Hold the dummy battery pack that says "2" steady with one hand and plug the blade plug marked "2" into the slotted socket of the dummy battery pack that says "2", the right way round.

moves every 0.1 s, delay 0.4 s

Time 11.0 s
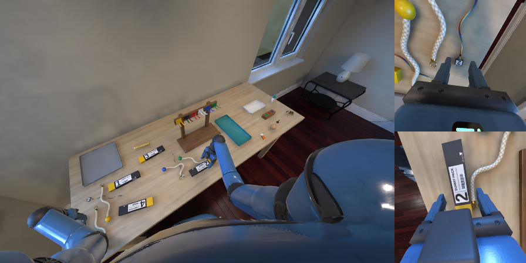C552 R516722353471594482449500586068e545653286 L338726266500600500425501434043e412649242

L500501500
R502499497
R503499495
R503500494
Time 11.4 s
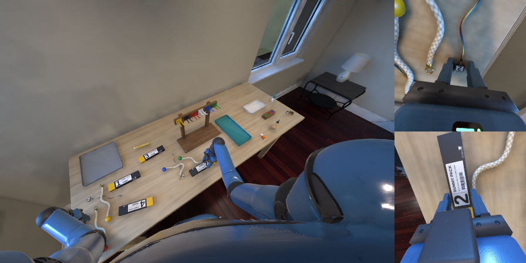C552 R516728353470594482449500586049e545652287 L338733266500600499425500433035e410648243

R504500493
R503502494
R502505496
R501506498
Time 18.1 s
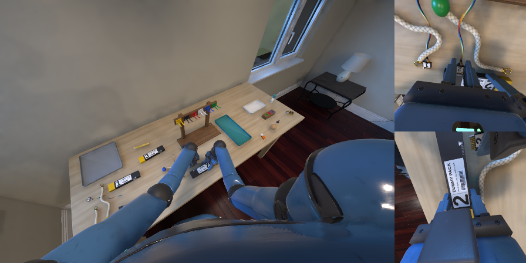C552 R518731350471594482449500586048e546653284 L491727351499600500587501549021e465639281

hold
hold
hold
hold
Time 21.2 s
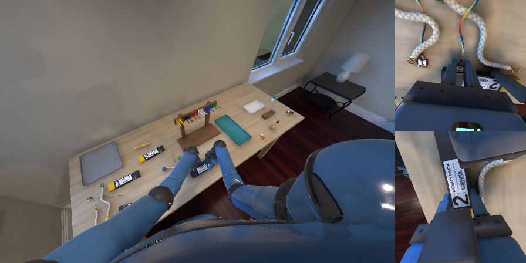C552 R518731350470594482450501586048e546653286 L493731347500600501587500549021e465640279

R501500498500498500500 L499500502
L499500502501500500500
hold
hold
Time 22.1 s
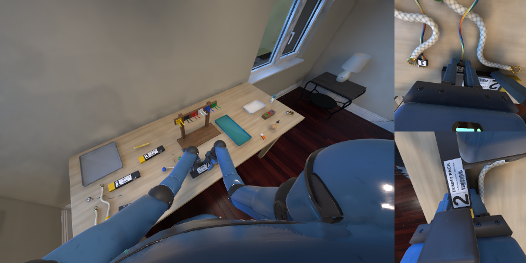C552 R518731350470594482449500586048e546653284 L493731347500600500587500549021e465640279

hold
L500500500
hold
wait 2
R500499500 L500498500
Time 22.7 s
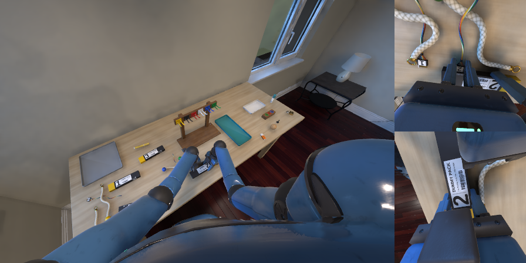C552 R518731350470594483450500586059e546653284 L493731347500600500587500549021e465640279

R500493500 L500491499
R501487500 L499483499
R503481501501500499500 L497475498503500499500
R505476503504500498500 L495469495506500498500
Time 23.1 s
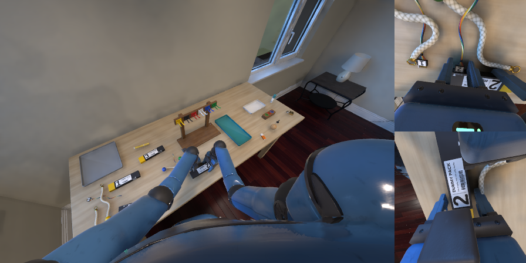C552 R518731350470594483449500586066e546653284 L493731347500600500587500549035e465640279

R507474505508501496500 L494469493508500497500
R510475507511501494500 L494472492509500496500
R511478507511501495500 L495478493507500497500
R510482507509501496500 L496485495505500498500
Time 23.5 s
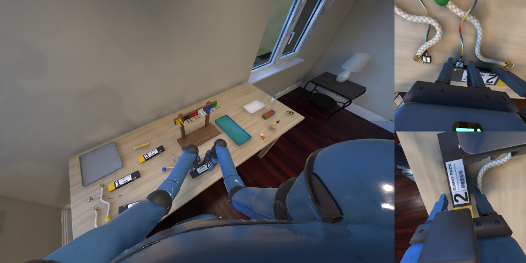C552 R519726350471594484449499586066e546654282 L493724346501600502587498549035e463644273

R508487507507501496500 L498493498
R505491505504501497500
R503495503502500499500
R501498501
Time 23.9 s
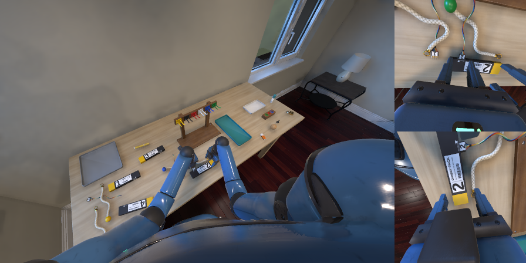C552 R523715353478597498450490586066e547655275 L490711344506599515587488548035e458651261

L500499500
hold
hold
hold
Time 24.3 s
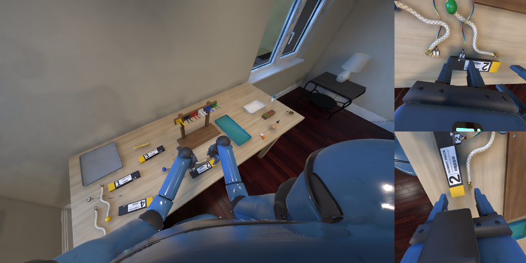C552 R525710355482598506450486586066e548656272 L490709343507598517587486548035e457651259

hold
hold
hold
hold
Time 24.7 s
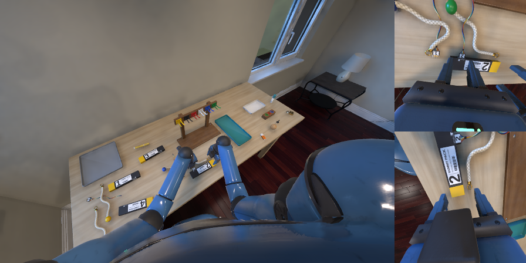C552 R525710355482598506450485586066e548656273 L490709343507598517587486548035e457651259

hold
hold
hold
hold
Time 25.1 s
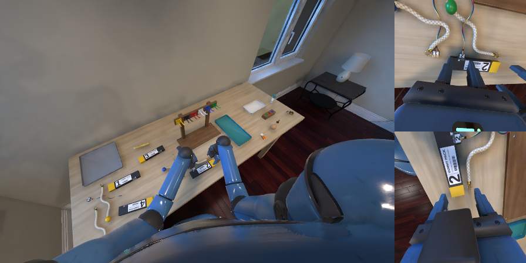C552 R525710355482598506450486586066e548656272 L490709343507598517587486548035e457651259

hold
hold
hold
hold
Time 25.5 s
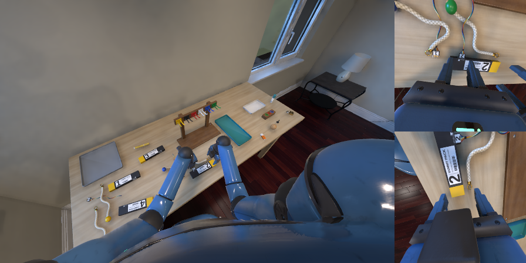C552 R525710355482598506450486586066e548656273 L490709343507598517587486548035e457651259

done
